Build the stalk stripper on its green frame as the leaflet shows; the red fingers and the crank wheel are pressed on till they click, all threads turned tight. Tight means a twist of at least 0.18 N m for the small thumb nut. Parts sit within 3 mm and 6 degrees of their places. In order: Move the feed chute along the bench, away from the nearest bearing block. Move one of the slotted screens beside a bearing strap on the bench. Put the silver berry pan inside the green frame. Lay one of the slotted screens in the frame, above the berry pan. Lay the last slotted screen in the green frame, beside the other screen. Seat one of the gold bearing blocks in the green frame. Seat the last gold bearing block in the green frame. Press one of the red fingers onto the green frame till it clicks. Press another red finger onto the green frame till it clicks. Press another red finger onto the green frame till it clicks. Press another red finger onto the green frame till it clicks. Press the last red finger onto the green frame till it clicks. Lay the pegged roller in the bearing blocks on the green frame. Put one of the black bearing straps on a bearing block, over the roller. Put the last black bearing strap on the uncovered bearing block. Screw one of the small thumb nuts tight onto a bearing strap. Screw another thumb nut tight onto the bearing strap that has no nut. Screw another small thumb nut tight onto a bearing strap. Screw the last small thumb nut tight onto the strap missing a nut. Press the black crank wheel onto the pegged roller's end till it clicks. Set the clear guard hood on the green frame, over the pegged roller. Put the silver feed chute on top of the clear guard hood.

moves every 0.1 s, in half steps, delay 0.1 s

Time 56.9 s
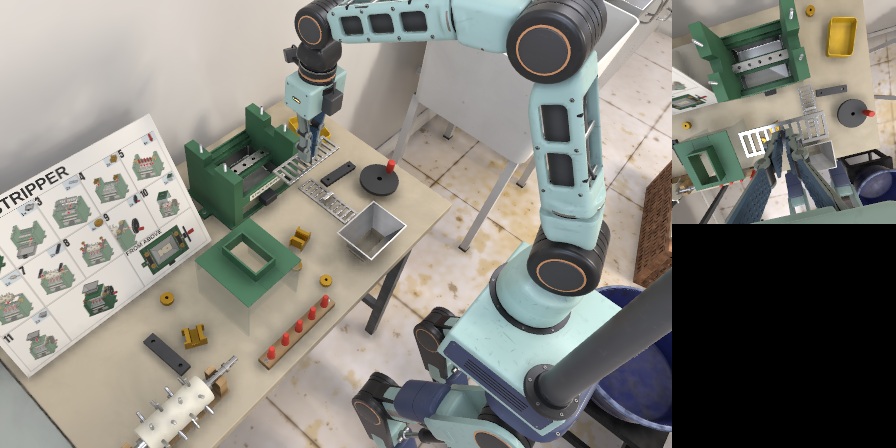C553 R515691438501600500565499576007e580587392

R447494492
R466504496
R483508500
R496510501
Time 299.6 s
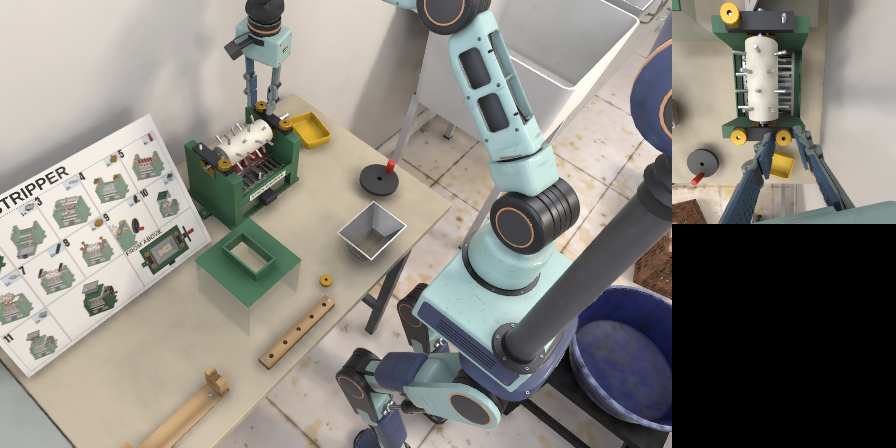C553 R492703483500600500403500523034e565608441

R502500499501390502500
R502500499500390500500
R500500500500390500500
R498500501500404500480
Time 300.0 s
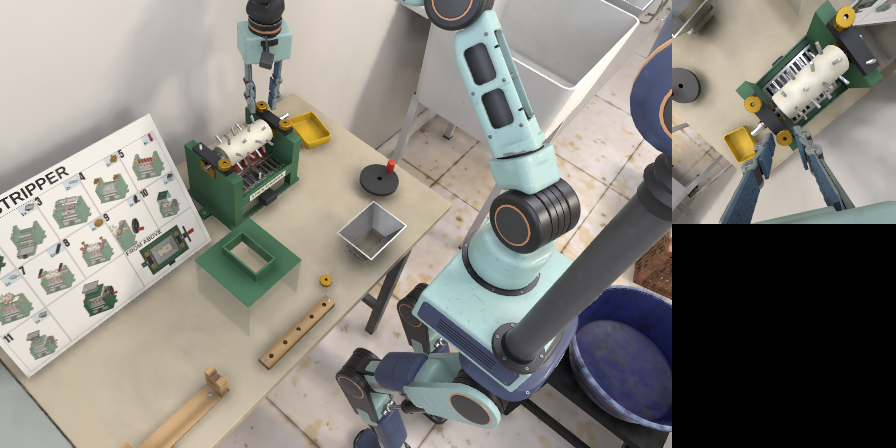C553 R492703483500600500412500452034e567609444

R500500500500482500500
R500502500500566500500
R499500498500604500500
R501500502500612500500
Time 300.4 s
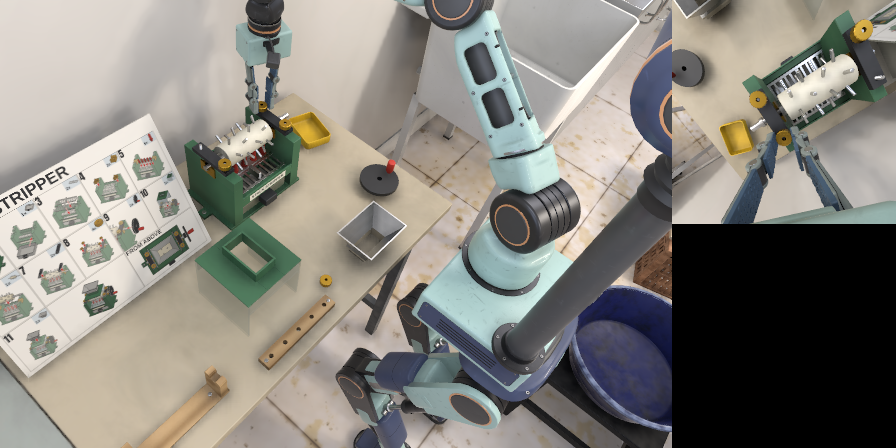C553 R492703482500600500406500466025e567609444

R501500502500612500500
R501500502499612498500
R500502500499610498500
R500502500499610498500
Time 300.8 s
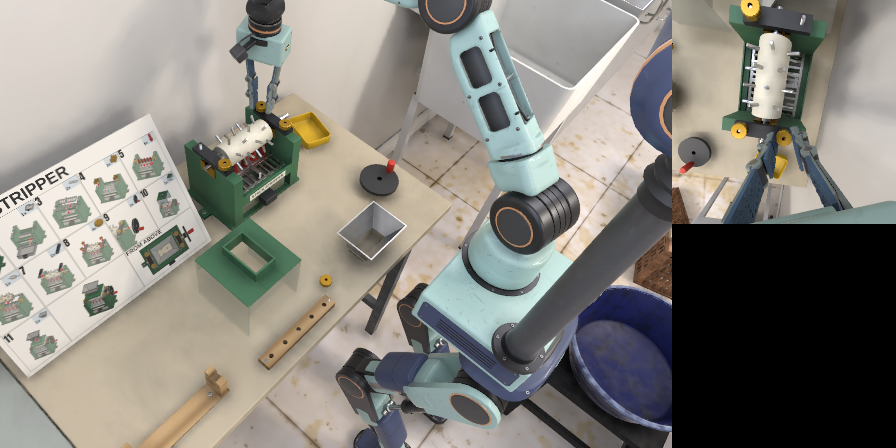C553 R492703483500600500408500538024e565607440

R500502500501610497500
R500502500501610497500
R498502501499610498500
R498502501499610498500
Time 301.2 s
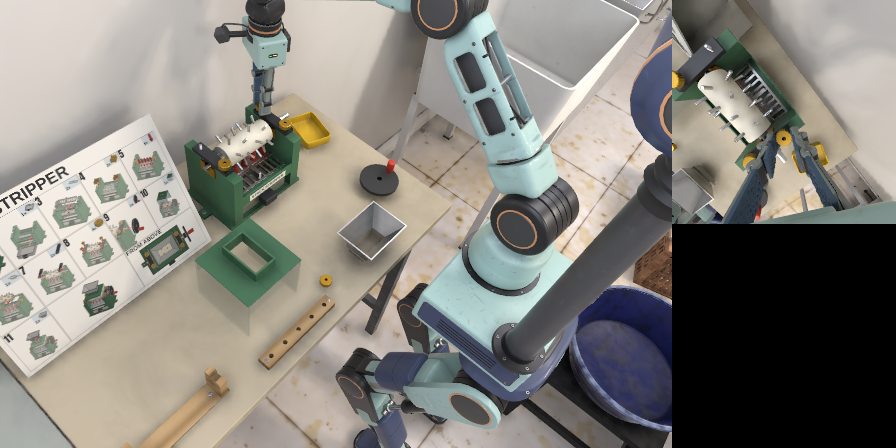C553 R492703483500600501466499594024e561606436

R498502501499612498500
R498502501500610500500
R498502501500610500500
R498502501500610500500
